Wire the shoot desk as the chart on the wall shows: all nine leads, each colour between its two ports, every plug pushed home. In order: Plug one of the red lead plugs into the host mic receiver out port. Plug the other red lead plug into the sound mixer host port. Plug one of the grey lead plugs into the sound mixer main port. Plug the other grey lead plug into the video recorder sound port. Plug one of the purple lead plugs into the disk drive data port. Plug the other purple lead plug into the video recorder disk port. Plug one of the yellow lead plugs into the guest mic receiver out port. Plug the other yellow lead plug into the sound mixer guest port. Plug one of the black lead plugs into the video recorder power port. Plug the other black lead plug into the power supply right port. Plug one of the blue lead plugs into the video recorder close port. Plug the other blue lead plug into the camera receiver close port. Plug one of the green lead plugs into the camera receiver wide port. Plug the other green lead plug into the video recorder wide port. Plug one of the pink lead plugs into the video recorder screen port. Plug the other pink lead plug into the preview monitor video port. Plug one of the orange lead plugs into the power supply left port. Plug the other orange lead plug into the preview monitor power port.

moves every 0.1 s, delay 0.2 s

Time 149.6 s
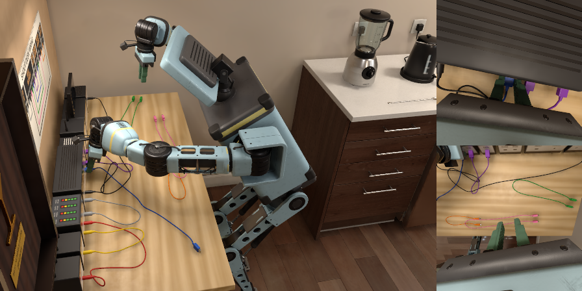C536 R432716661487599495458499591023e463697728 L384783591466594492478501597031e461729547

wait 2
L500498500
L502488498
L505476495e500484489
L511464489500501499500e501476480
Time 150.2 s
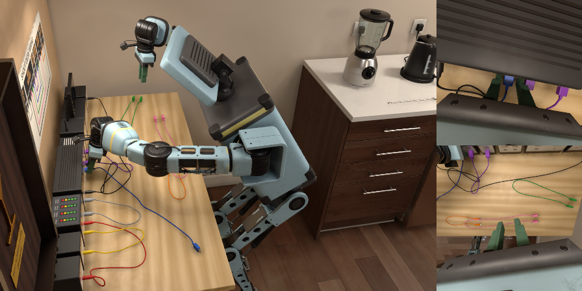C536 R432716661487599495458499591023e463697728 L384782591466594492478501597031e461729546

L519458483
L527460474501502498500
L534468467501503497500
L538471463501503496500
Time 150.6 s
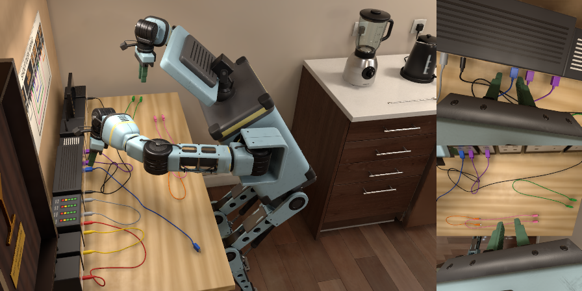C536 R432716661487599495458499591023e463697728 L389768587467594492479501598031e462721538

L540472462500503496500
Re500500500 L542472461500503496500e521486453
L542472461500503496500e524485455
L541472461500503496500e526487458
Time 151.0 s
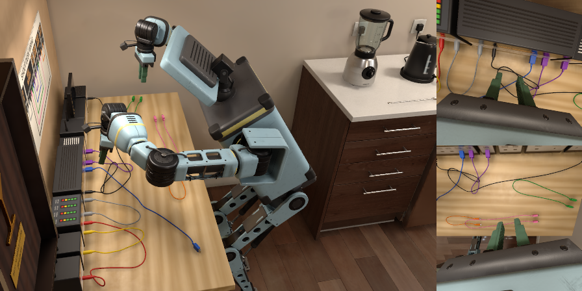C536 R432716661487599495458499591023e463697728 L407753571471595495484500599031e471713511

L541472461500503495500
L541471461501503495500
L542472461500503496500
L542472461500504496500e536487467
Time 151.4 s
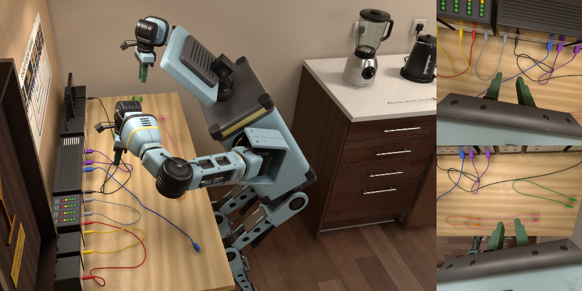C536 R432716661487599495458499591023e463697728 L424742557474597496488500599031e480709498

L541472461500504496500e540482470
L541471460500503496500e541486472
L541472461500503496500e538493476
L540473463500503496500
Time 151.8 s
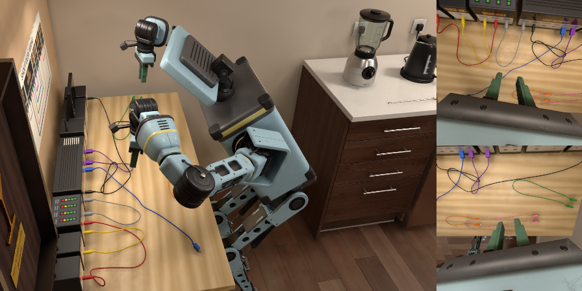C536 R432716661487599495458499591023e463697728 L442730541479598498493500600031e496704484

L537474465500503496500
L528479472500502497500
L519487481500502497500
L510494491
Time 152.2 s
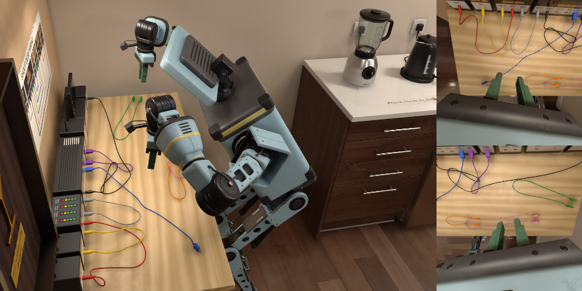C536 R432716661487599495458499591023e463697728 L460719525484599500497500600031e512703475

L503497497
hold
hold
B500500501
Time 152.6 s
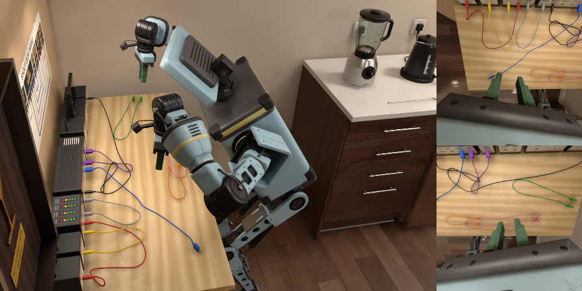C536 R432716661487599495458499591023e463697728 L465715521486599500499500600031e517703473

B499503509
B496508523
B493513539
B490518552
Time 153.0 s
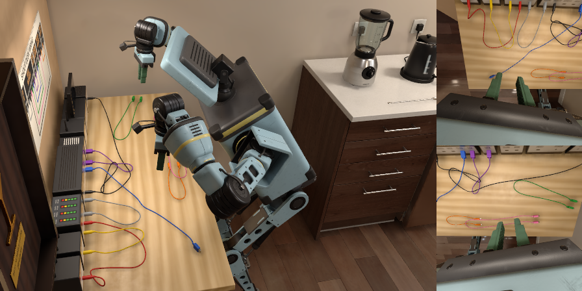C536 R431716659487599494457500590023e462697726 L467715519486599500497500600031e518703473

B488521562
B486523568
B486523570
B487523567
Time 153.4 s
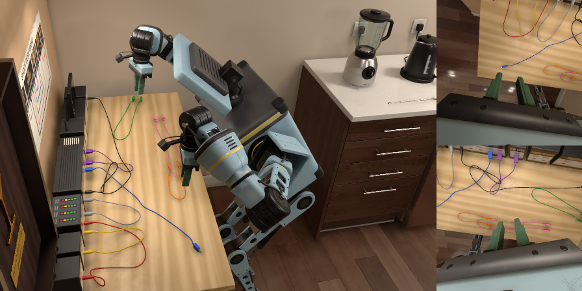C536 R433716627488599492441499580023e449697699 L494715497486599497478500598031e554703462

B489520560
B491517550
B493512537
B496507521
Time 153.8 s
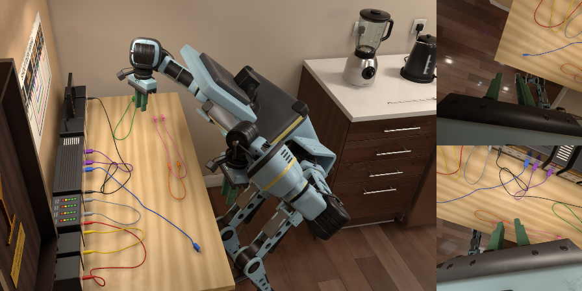C536 R440716598490599490427499568023e442697672 L524715481487599495461500592031e590703458

hold
hold
hold
hold
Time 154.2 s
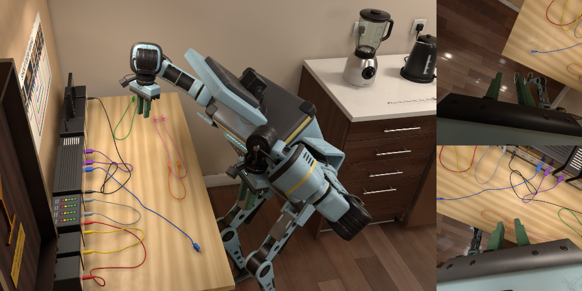C536 R442716593490599490424499565023e442697666 L530715479487599494458500591031e597703458

hold
hold
hold
R505506491500496500511
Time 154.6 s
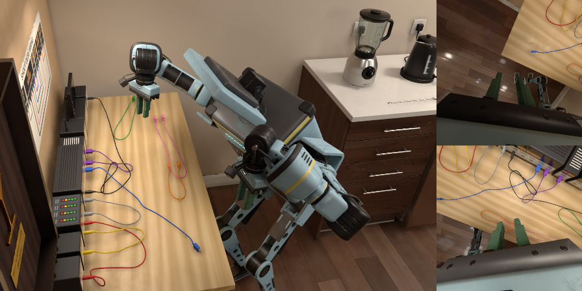C536 R442716593490599490424499565023e442697667 L530715479487599494458500591031e596703458

R511513479499492501500
R518520466498487501500
R523525458497483501500
R526529454497481501500e491499467
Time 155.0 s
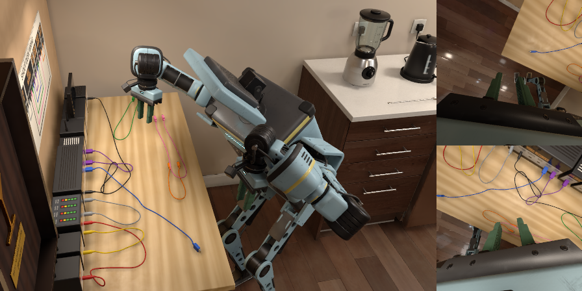C536 R445719587490599488419499559034e441697664 L530715479487599494458500591031e596703458

R527530452497480502500e491501462
R528530451497480501500e491504459
R528530450496480500500e493506457
R528530450496480500500e495508454
